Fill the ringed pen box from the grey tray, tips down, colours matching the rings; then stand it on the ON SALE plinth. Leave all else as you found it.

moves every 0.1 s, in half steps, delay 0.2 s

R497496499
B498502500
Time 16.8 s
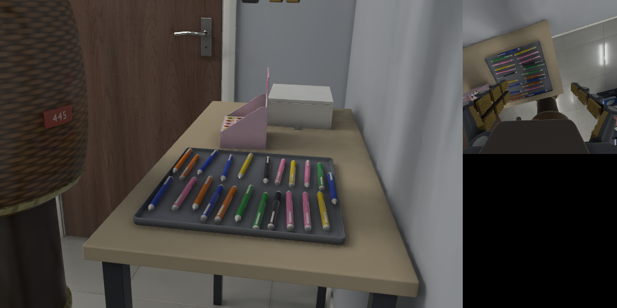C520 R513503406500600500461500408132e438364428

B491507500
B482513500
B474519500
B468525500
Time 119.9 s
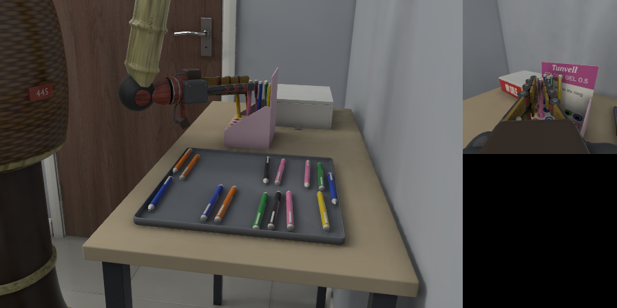C520 R511555524588502548548498412014e460450491

R474498480504506503500
R465500467511512517500
R463500458517520532500
R466498457519524542500
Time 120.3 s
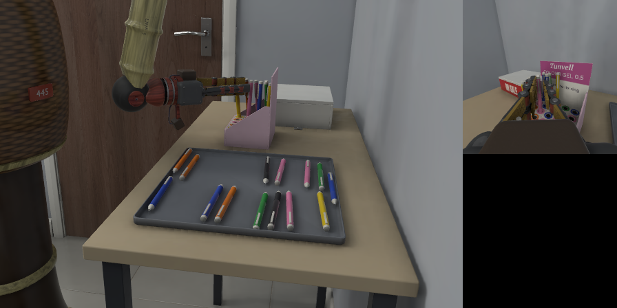C520 R506555520589505544544504410014e459449490

R471498457519526546500
R474500455518526547500
R474502455518528547500
R475502452519532544500
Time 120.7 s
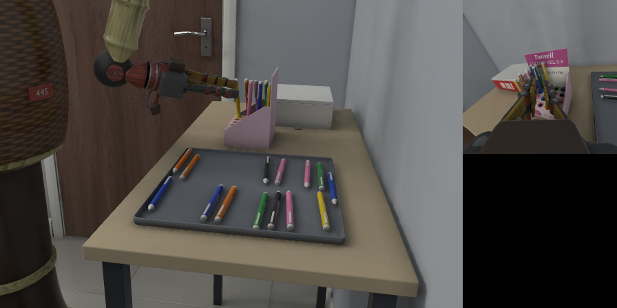C520 R500556511591529531523528407014e457434491

R476502449519536542500
R478502448518538540500
R478504448518538540500
R478506448518538538500
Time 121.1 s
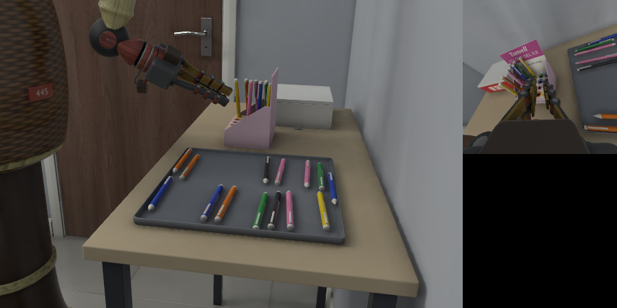C520 R495557500583553515489543410014e454418491

R479506446519540537500
R479506443519542537500
R480506445517538534500
R487502466509524522500
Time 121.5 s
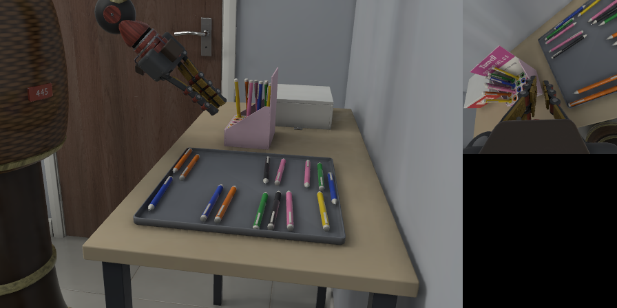C520 R491559489568573503453547426014e451405487

R495498487503510510500
hold
Re554506499
hold
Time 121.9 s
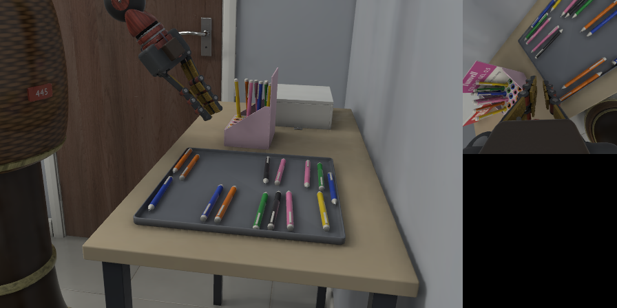C520 R490560485561579499440545434014e450401486

hold
hold
hold
hold
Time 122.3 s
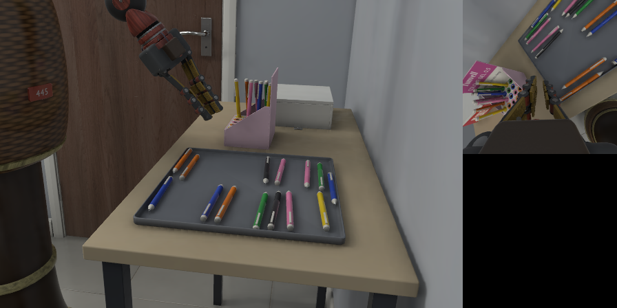C520 R490560485561579499440545433014e450401486

Re562506497
R496498497500500500503
R493500481506512511500
R484506456515528524500
R481510442518538531500
R479512439517542534500
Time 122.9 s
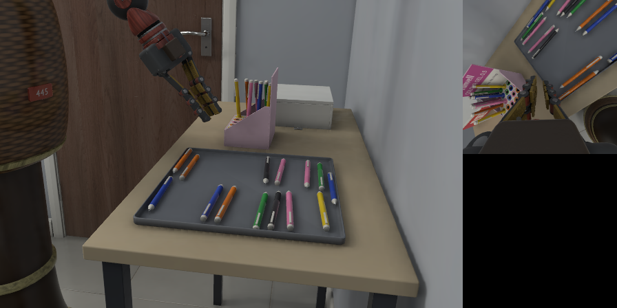C520 R488561481554584498431543442014e450399482

R482512439516544535500
R481514442513544534500
R481516442513544534500
R481516442513544534500
